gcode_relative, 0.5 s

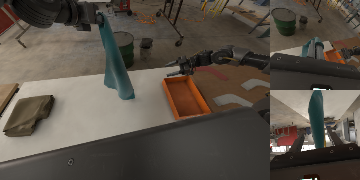R 498 -320 335, 22 83 -50, -97 21 -9, 70. L 572 28 620, 71 -56 -44, -56 -82 14, 3. Base. Head -12 58. Camera 118 -14 778, 52 -11 -85, -21 -98 0

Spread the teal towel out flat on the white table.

T1 G91 G1 X1.2 Y6.9 Z1.5 A1.9 B-0.3 C0.1 S69.9
T2 G91 G1 X1.0 Y2.8 Z36.2 A-1.1 B-0.2 C-0.1 S0.4
